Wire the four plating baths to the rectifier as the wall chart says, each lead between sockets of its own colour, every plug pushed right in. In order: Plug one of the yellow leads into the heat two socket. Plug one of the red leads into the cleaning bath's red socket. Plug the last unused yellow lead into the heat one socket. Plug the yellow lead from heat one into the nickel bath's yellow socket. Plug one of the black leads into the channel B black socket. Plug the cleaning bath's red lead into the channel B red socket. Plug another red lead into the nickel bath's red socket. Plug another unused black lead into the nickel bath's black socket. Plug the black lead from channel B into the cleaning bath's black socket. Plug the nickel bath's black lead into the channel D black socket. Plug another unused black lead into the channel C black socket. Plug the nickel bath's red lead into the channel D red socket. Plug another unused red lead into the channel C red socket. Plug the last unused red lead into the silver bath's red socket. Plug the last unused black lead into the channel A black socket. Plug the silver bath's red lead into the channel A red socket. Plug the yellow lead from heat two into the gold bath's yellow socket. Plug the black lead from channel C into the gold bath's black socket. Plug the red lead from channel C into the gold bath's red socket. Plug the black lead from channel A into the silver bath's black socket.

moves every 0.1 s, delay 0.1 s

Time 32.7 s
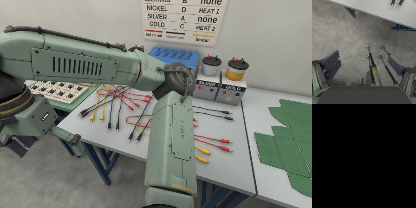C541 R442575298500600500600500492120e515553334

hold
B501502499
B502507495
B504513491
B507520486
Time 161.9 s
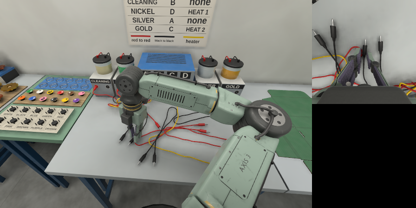C541 R482616339496600495413499550016e568567310

R492500504
R490500506
R491500506
R494501504e493497505
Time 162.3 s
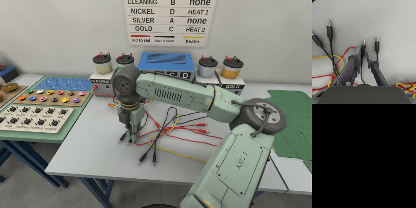C541 R480616341496600494413500550016e565567312

Re498497501
R499501500500500500500
hold
R500501500500501500500
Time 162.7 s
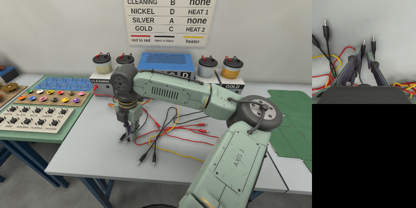C541 R478616342496600494413500550016e564566314

R502501499501507499500
R503502498503512499500
R502504498502510499500
R501506499
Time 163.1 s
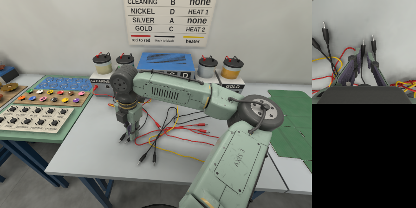C541 R478616341497600496418500557016e565565313

hold
hold
hold
R500501500500500500484
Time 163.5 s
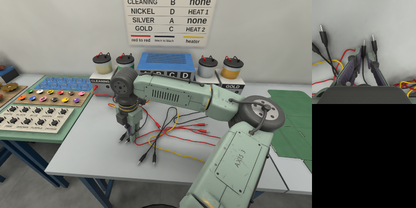C541 R479617341497600497420500560016e565565313

hold
hold
hold
hold
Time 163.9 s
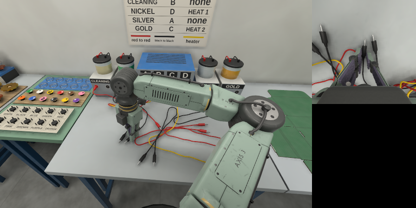C541 R479618341498600497420500560012e565566313

hold
hold
hold
R498486503
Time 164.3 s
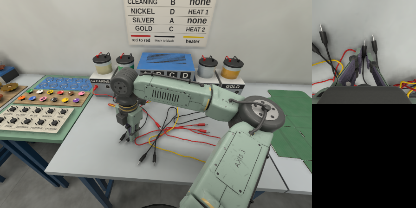C541 R479618341497600497420500560011e565566313

R494472507500501500500e492483504
R484465514500507500500e482475510
R474470519500514500500
R466476523500518500500
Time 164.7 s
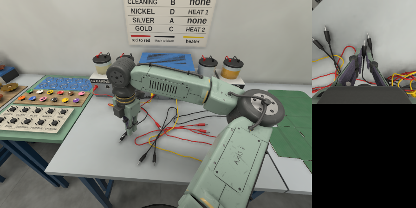C541 R476609344497600497422500563011e562560315

R462482526500519500500
R463487529501519500500e462486519
R466490530501521501500e464487516
R479494520500534500500e479487507
